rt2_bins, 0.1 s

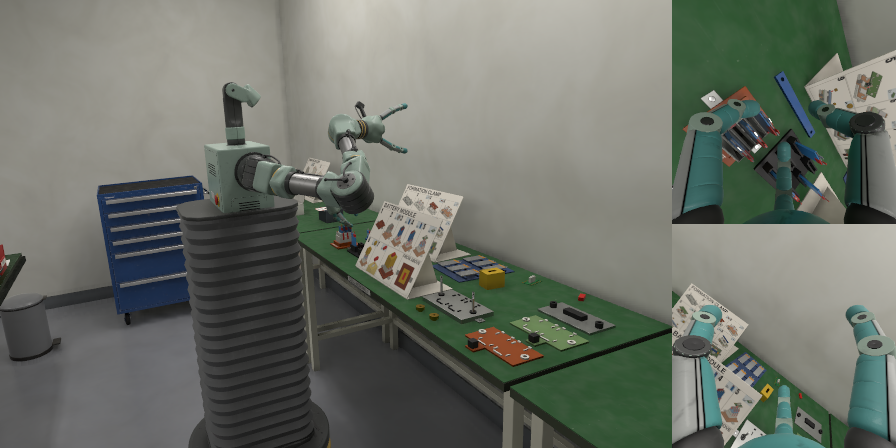R 504 -242 1388, 94 32 -7, 33 -94 3, 142, tips 0 -82 147, 71 41 147, -71 41 147. L 625 441 921, 66 1 -76, 75 3 66, 63, tips 0 40 146, 34 -20 147, -35 -20 147. Base. Camera -335 -1757 1504, 36 90 -24, 92 -39 -6

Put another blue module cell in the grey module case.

0 128 128 128 128 128 128 0 128 128 128 128 128 128 128 128 128 133 121 137 125 132 140 140 128 128 128 128 128 128 128 128 128 128 128 128
